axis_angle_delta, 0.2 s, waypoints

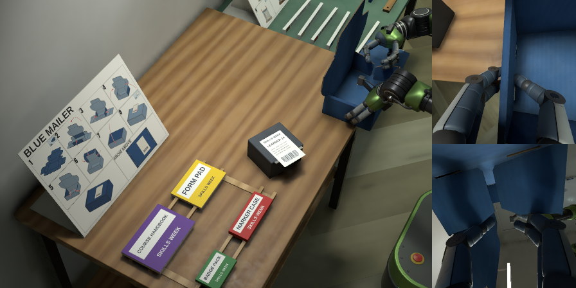R 516 -75 82, -2 99 -11, -99 -1 14, 33, tips 0 -24 145, 12 28 147, -12 24 146. L 496 150 34, 51 25 -83, 1 -96 -28, 3, tips 0 22 141, 12 1 146, -12 4 144. Base. Camera 159 1466 1444, 34 -55 -76, -85 -53 0

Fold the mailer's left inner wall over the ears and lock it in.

right position: -0.2 0.2 -0.9; rotation: 0.54 0.44 0.72 0.2; gripper: 3.4; thumb: 0.0 -0.1 0.0; index: 0.0 -0.2 0.0; middle: 0.0 0.0 0.0
left position: 0.0 0.3 -1.1; rotation: 0.72 0.68 -0.12 1.5; gripper: 0.0; thumb: 0.0 -0.8 -0.1; index: 0.0 1.3 -0.7; middle: 0.0 0.9 -0.5
base: 0.0 0.0 0.0
